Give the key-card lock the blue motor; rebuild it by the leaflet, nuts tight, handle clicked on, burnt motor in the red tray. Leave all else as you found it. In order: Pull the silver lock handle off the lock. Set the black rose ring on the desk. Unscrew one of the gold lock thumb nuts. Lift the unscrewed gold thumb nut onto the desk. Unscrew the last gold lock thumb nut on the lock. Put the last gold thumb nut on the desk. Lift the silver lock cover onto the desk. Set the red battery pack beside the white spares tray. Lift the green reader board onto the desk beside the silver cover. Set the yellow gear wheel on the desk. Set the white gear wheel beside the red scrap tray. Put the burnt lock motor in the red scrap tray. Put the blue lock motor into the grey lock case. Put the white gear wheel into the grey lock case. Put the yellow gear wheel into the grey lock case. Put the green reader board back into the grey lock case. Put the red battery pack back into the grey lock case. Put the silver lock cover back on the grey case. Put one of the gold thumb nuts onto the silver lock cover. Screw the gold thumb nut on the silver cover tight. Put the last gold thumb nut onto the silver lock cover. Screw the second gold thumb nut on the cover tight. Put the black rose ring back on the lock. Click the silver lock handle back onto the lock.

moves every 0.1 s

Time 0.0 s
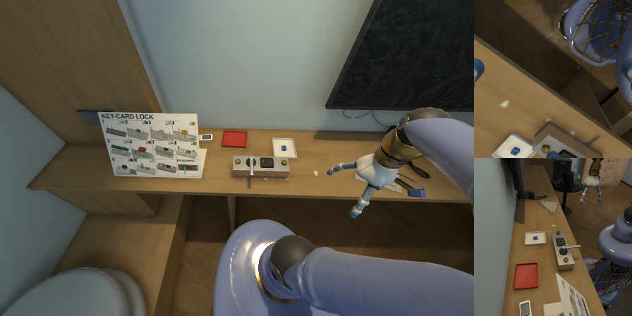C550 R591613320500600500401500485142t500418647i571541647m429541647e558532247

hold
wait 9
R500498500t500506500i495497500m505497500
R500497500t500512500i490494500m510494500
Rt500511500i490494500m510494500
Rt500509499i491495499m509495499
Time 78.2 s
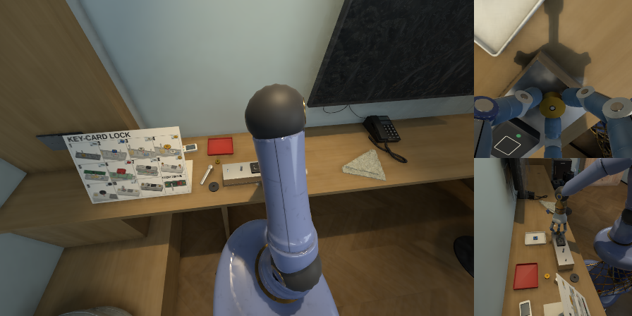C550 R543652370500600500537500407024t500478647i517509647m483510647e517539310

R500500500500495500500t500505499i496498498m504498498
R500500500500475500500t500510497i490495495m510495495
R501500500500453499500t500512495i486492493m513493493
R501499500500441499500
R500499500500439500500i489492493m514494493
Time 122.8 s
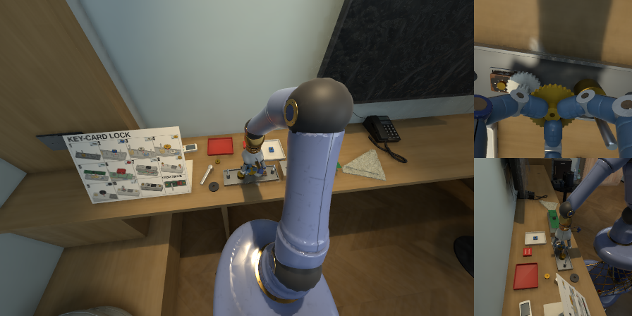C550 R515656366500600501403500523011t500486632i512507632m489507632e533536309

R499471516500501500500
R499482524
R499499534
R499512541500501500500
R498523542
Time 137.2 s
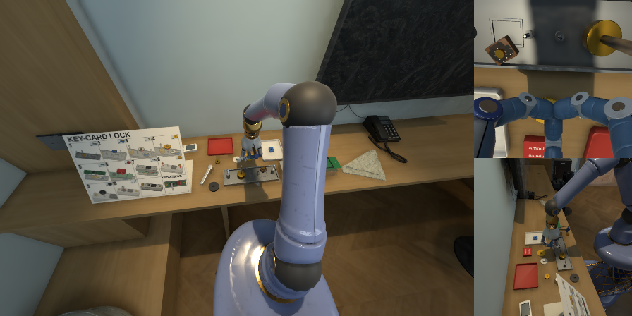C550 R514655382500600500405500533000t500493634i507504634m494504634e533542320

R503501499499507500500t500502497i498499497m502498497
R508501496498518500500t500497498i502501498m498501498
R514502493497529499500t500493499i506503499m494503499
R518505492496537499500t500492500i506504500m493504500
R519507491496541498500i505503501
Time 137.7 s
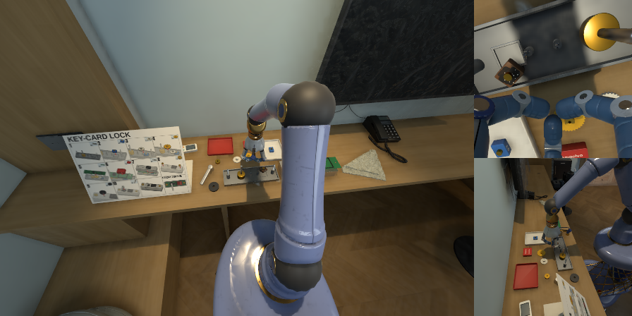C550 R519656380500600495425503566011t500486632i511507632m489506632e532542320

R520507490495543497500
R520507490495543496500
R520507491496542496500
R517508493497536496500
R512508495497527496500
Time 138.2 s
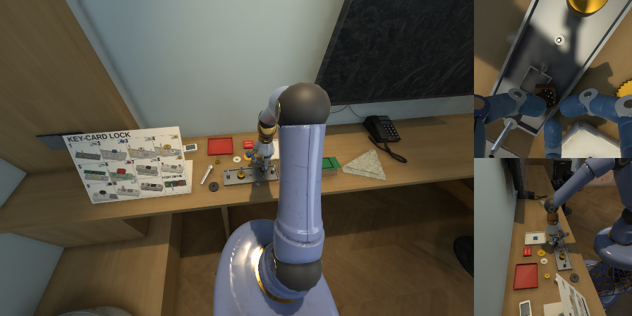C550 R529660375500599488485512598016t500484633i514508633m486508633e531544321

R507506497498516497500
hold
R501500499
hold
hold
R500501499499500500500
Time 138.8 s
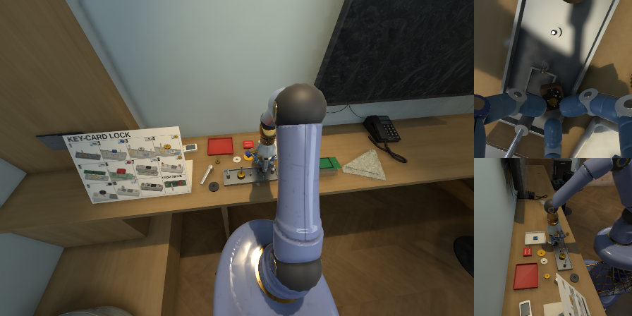C550 R531662374501599485505515599016t500484633i514508633m486508633e530545322

R500503499498500500500
R500505499498500500500
R501505499
R501505499499500500500
R500505500
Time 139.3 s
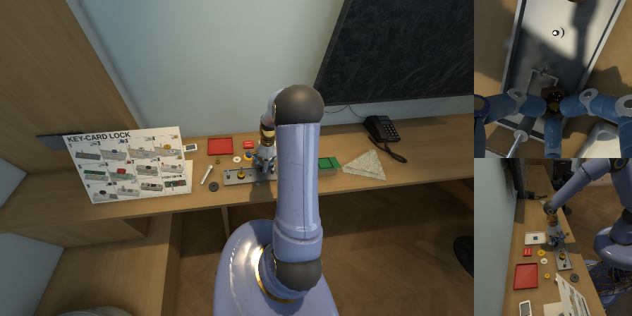C550 R532664373501598482505517598016t500484633i514508633m486508633e530546324

R500505500
R500504500
R500504500
R500504500
R500505500
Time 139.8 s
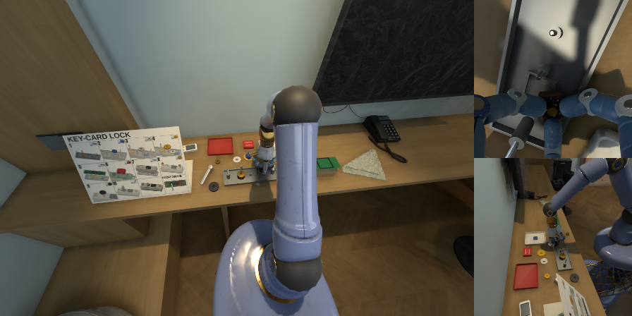C550 R532666373501598482505518598016t500484633i514508632m486508632e530547326

R500499500
hold
hold
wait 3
Rt500505500i496497500m504497500
hold
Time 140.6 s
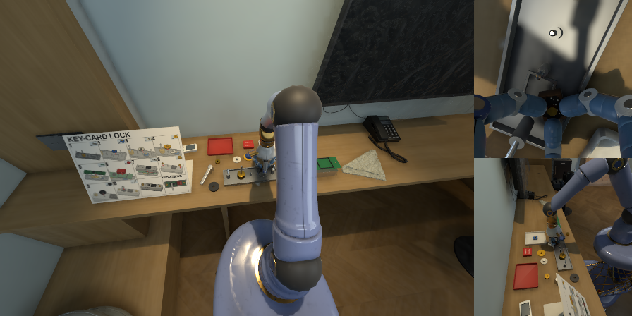C550 R532666373501598482505518598014t500485633i513508633m487508633e530547325

Rt500505500i495497500m504497500
Rt500499500i495498500m505498500
Rt500499500i499500500m505498500
Rt500501499i499499499m501500499
Rt500504498i496498497m503499497
hold
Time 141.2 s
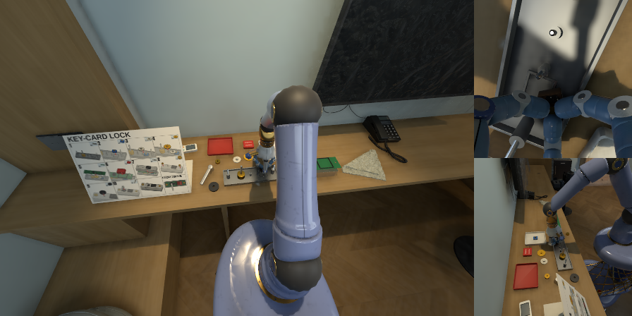C550 R532666374501598482505518598006t500487633i510505633m492505633e530547325

hold
hold
R500489499i496497497m503498498
R499478500i495497497
R494476504501499500500i496498497
R487482510501499500500
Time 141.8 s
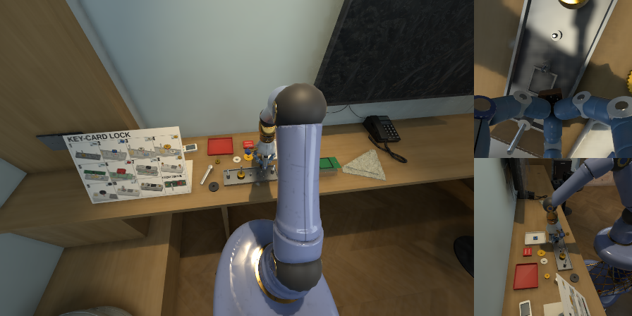C550 R530658375501599483504517599005t500489632i509505633m492505632e530544322

R475490519502499500500
R465498526503498501500t500503498
R459503531504498501500
R458504532505498500500i496497497
R457504532505498500500i495497497
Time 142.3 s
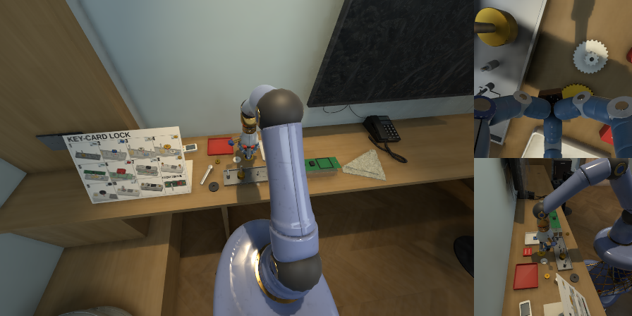C550 R510658389501599489501511599005t500489632i508505633m492504632e523550327

R456504532505498501500
R457504532505498501500
R457503532505498501500
R457504532505498501500
R458504531505498501500
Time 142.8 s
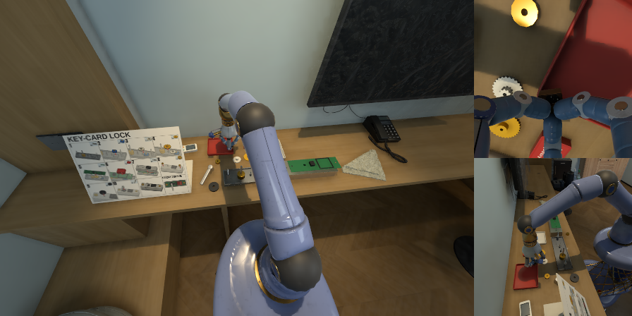C550 R487660405500600496497504600004t500489632i508505633m492504632e512563335

R464503527504498500500
R473502521504498500500
R485502512
hold
hold
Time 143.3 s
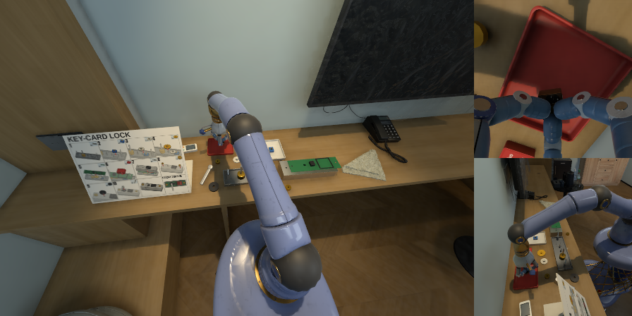C550 R477661412500600499495501600004t500489632i508505633m492504632e506574340

hold
R500500500
R500502500
R500504500
R500505500
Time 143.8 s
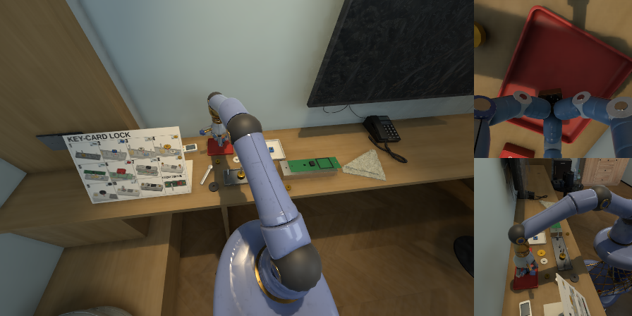C550 R477662412500600500495500600004t500489632i508505633m492504632e506574340

R500505500
R500505500
R500505500
R500505500
R500505500
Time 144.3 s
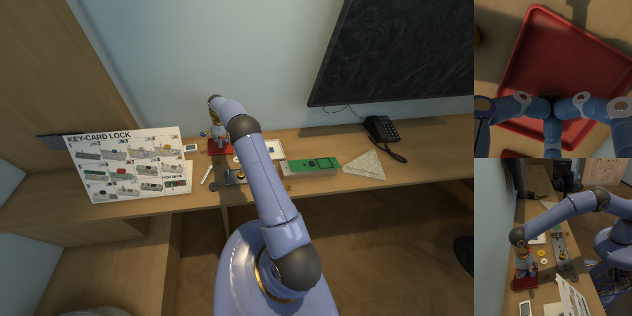C550 R477665412500600500495500600004t500489632i508505633m492504632e506576340

R500505500
R500505500
R500505500t500504498i495497496m504499499
R500505500
R500505500
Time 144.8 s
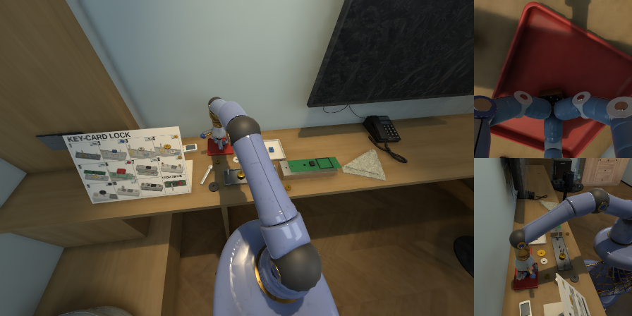C550 R477668412500600500495500600004t500489632i508505633m492505633e505577341

R500505500
R500500500
hold
hold
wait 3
R500499500t500502499i497499498m502499499
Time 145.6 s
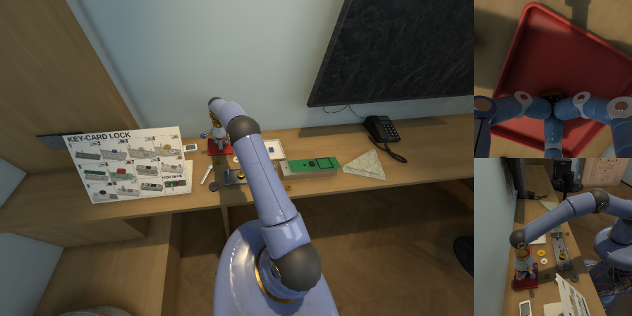C550 R477668412500600500495500600004t500489632i508505633m492505633e505577341

Rt500501500i499500500m501500500
Rt500499500i501500500m499500500
R501499499t500498500i502501500m498501500
R501498499t500497500i503501500m497501500
R501496500t500496500i504502500m495503500
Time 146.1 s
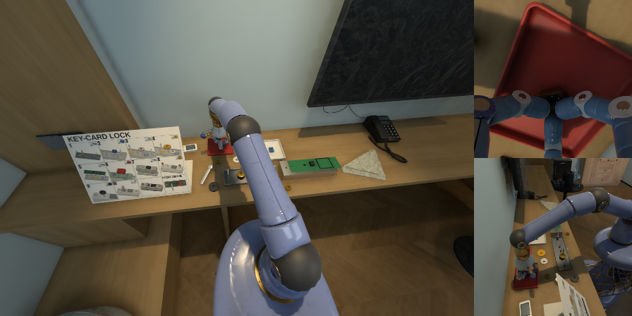C550 R477668412500600500495500600008t500487633i510506633m490506633e506576341

R507492499500502500500i504502500
R517488498500504500500
R533489496500507500500
R546494495500509500500m499500499
R553497494500510500500
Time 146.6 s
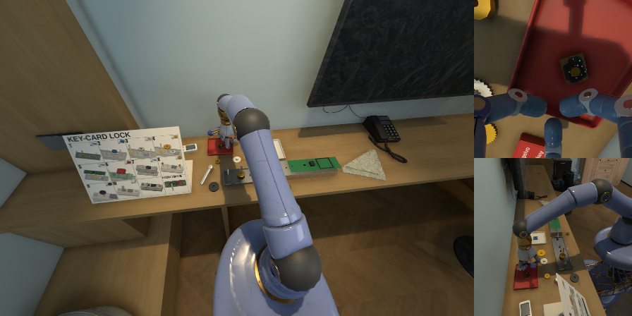C550 R490663411500600500505500600016t500484633i514508633m486508633e512568339

R554498494499511500500
R554498494499511500500
R555498494500511500500
R554497494500511500500
R554497494500511500500
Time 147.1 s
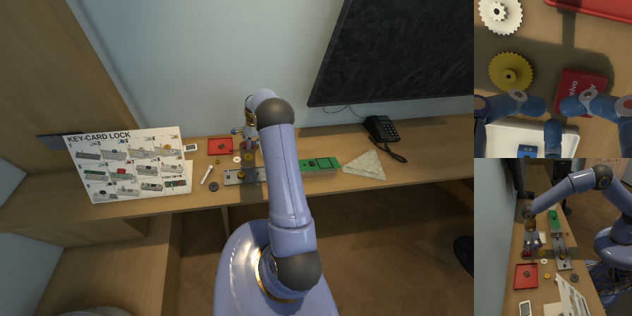C550 R519662409499600501525500597016t500484633i514508633m486508632e524560337

R554498494499511500500
R553498494499510500500
R546498495500509500500
R534498496500507499500
R519499498500504499500
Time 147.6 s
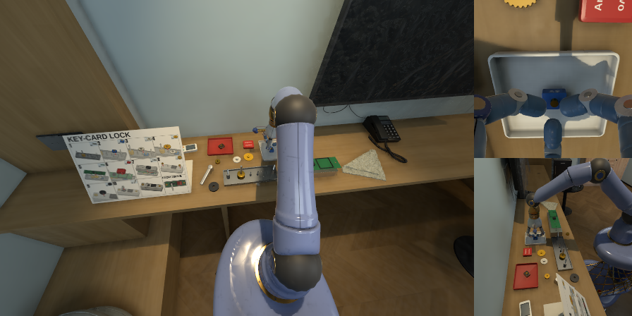C550 R544661407499600500541500591016t500484633i514508633m486508632e535558336

hold
hold
hold
R499505501500498500500
R499511503499495500500
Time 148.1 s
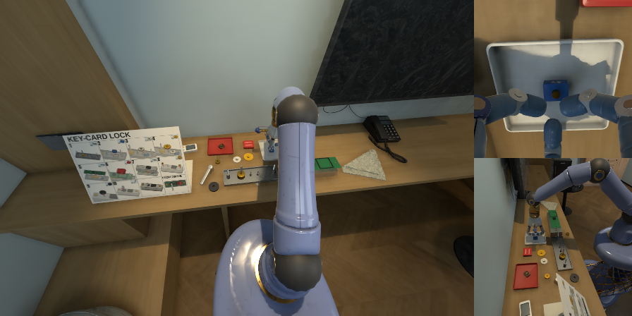C550 R545662407500600500541500591016t500484633i514508633m486508632e536558336

R499513503499494500500
R499512502500496500500
R499507501
R499503500500499500500
hold
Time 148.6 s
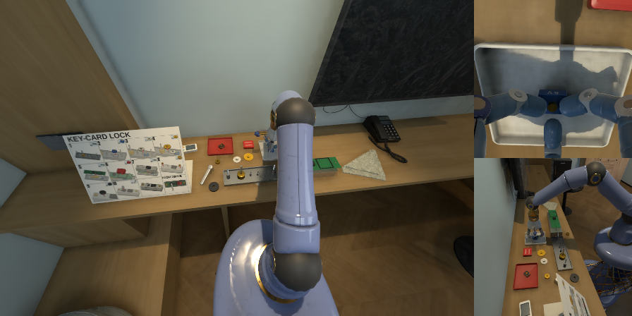C550 R545667408500600499535501594016t500484633i514508633m486508632e536562338

R500499500
hold
R500502500
R500504500
R500505500
R500504500
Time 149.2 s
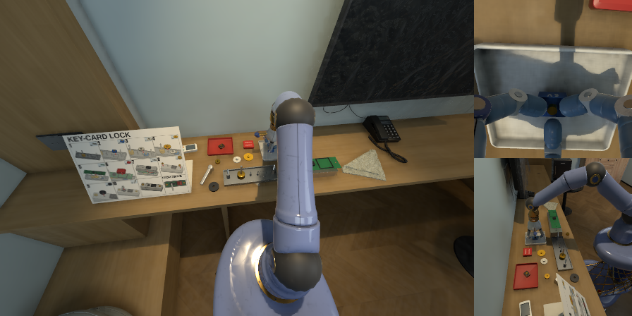C550 R545668408500600499535501594016t500484633i514508633m486508632e536562339

R500504500
R500504500
R500499500
hold
hold
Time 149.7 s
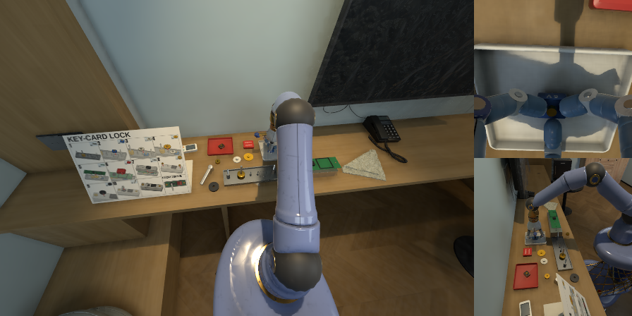C550 R545669408500600499535501594016t500484632i514508633m486508632e536562339

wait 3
Rt500505500i496497500m504498500
hold
Rt500505500i495497500m504498500
Rt500505500i495497500m504498500
Rt500499500i495497500m500500501
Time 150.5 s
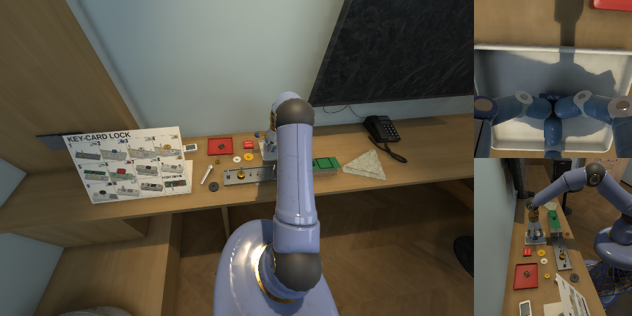C550 R545668408500600500535501594006t500490633i509505633m490506633e536562339

Rt500501498i498499497m502499498
Rt500503497i496498495m505497496
Rt500503498i497499497m504498497
Rt500502499i498499499m503498498
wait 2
R500489499t500503498i497499498m504497497
R500478498500498500500
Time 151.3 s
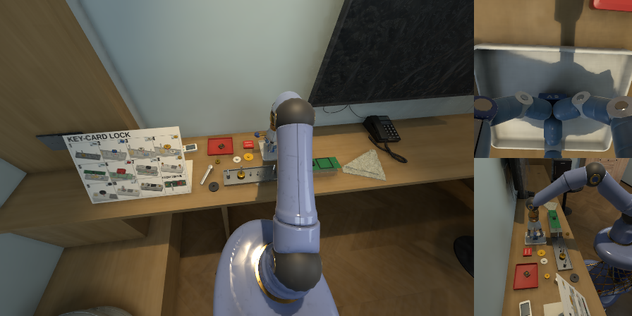C550 R545667408500600499535501594005t500490632i508505632m490506632e536561338

R497474491500490500500i497498498
R494477482500481500500
R491482474500472499500
R488486468500465499500
R487489467500463500500
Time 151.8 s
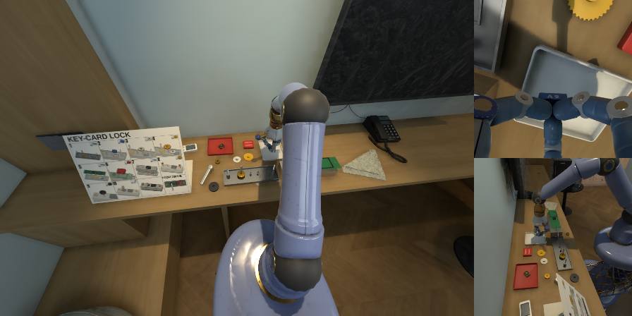C550 R541656398501600501496499600005t500490632i508505632m490506632e537549328

R488489466500462500500
R488489466499462499500
R488489466499462499500
R488489466499463499500
R488490467500463499500
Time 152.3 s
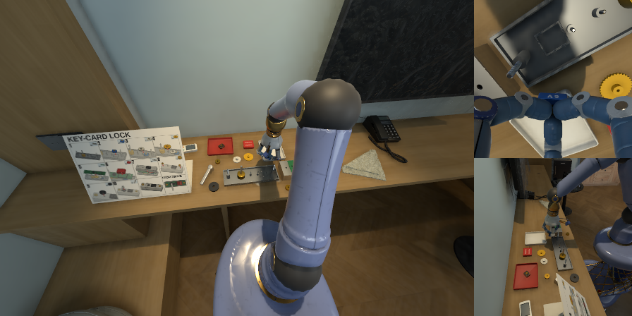C550 R535650379500600503433498574005t500490632i508505632m490506632e539538312

R488496469499465499500
R490505473499470499500
R493518481499479499500
R497527491499489500500
R499531497
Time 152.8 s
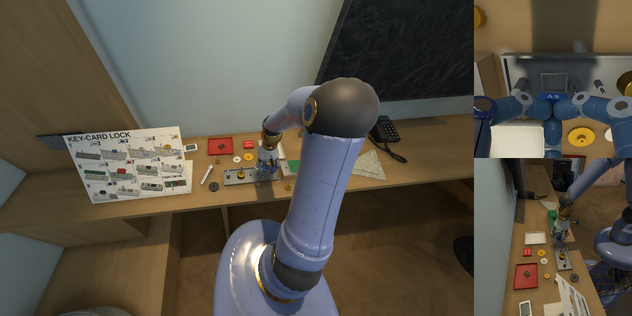C550 R531656368501600503407499536005t500490632i508505632m490506632e539535308

R500526499500499500500
R500516499
hold
R500500500
hold
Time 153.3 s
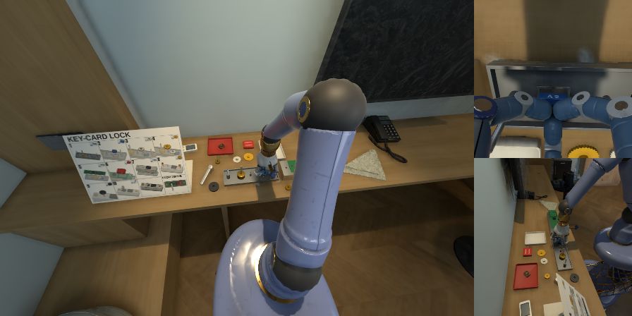C550 R531663367501600503406499535005t500490632i508505632m490506632e539538313

Ri498498498m504496496
R500502501500499500500
R499503501
R499504501500499500500t500502499i498499499m503497497
R500505500i499500500
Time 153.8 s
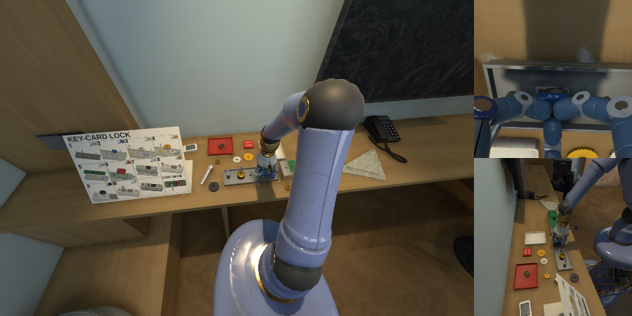C550 R531664367501600503406500534005t500490632i508504632m490505632e539538314

R500505500
R500505500m503498498
R500505500i499499499
R500499500
hold
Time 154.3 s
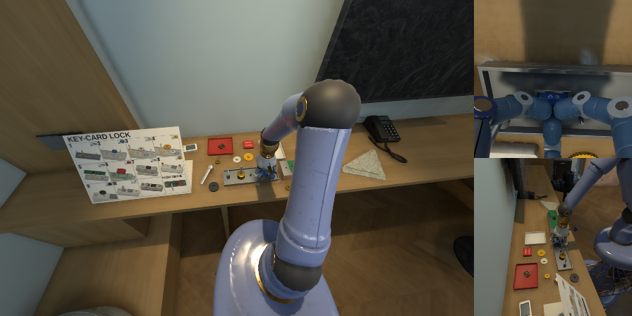C550 R531666367501600503406500534005t500490632i509505632m490505632e539539315

hold
Ri498499499
hold
hold
Rm502498499
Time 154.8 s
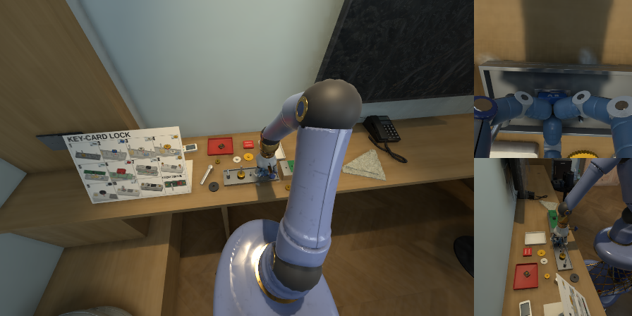C550 R531666368501600503406499534005t500490632i509505633m491505631e539539315

R500499500t500501500i499500500m501499500
Rt500499500i501500500m499500500
Rt500498500i502501500m499501500
R500498500t500497500m498501500
R500496500i503502500m498502500
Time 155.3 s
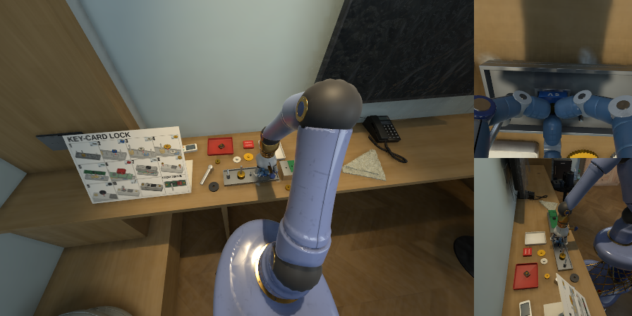C550 R531665368501600503406499534008t500488632i510505633m489505632e539539314

R498487501500501500500t500494500i506504500m494504500
R495478503500502500500m495503501
R487475509500505500500t500496500
R478478517499508500500
R468487525499511501500
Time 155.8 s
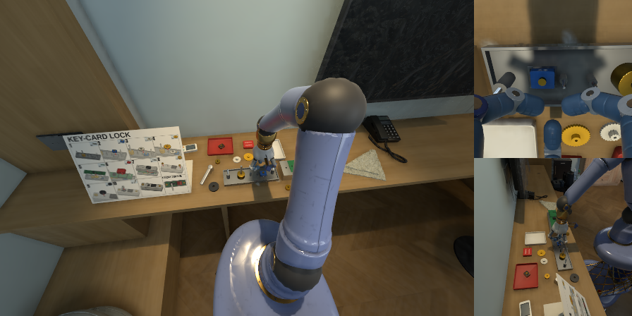C550 R525655371501600503408500540020t500482632i516509633m484509633e537537311

R462497529499514501500
R460505531499515501500
R461509530500514501500
R464515528500513501500
R468520524500511500500
